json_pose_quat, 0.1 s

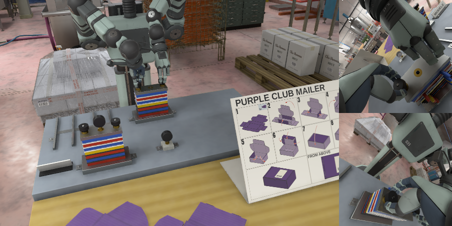R 421 -54 170, 0 0 -100, -92 39 0, 25, tips 13 21 104, 20 58 105, 6 59 105, -9 34 53. L 421 52 171, 0 -1 -100, -100 2 0, 26, tips 13 -19 104, 20 -57 105, 5 -59 105, -8 -34 54. Base. Camera 1526 -209 648, -84 22 -49, 28 96 -4
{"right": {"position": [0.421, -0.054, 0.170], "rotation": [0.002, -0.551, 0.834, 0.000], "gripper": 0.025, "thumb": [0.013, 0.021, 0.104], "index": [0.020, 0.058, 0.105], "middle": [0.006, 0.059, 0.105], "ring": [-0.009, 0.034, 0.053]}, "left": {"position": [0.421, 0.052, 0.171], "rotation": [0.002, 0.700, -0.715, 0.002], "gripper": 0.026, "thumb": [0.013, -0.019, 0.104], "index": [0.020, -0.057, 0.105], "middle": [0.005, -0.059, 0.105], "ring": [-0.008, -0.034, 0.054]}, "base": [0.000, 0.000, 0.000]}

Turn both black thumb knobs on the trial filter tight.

{"right": {"position": [0.421, -0.054, 0.171], "rotation": [0.001, -0.333, 0.943, -0.001], "gripper": 0.009, "thumb": [0.014, 0.034, 0.100], "index": [0.019, 0.050, 0.103], "middle": [0.005, 0.051, 0.102], "ring": [-0.009, 0.034, 0.052]}, "left": {"rotation": [0.003, 0.569, -0.823, 0.002], "gripper": 0.011, "thumb": [0.013, -0.027, 0.103], "index": [0.020, -0.054, 0.104], "middle": [0.005, -0.054, 0.104], "ring": [-0.008, -0.034, 0.052]}}
